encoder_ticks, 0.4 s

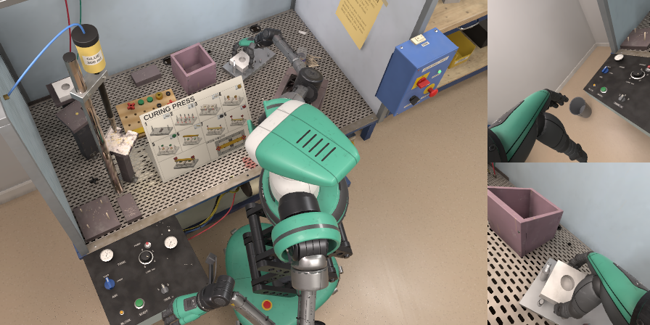R joints 125 138 -107 61 100 -53 -28, 49 -802 60, 17 13 -98, 62 -79 0, 73, tips 15 4 124, 23 92 126, 6 92 125, -10 43 56, -22 42 51. L joints 12 55 18 137 56 -99 29, 410 314 254, 0 0 -100, -100 0 0, 96, tips 15 12 123, 21 -106 124, 4 -106 125, -13 -107 122, -28 -104 102. Torso joints 244. Base. Camera 366 724 1758, -12 -50 -86, -99 17 4
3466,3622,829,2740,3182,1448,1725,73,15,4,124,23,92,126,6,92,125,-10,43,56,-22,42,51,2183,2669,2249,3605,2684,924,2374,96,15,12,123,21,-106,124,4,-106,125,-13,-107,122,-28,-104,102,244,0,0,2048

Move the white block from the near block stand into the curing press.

3471,3629,816,2751,3174,1463,1738,58,16,33,122,22,78,126,6,77,123,-10,43,56,-21,42,51,2182,2669,2250,3605,2684,925,2373,96,15,12,123,21,-106,124,4,-106,125,-13,-107,122,-28,-104,102,244,0,0,2048
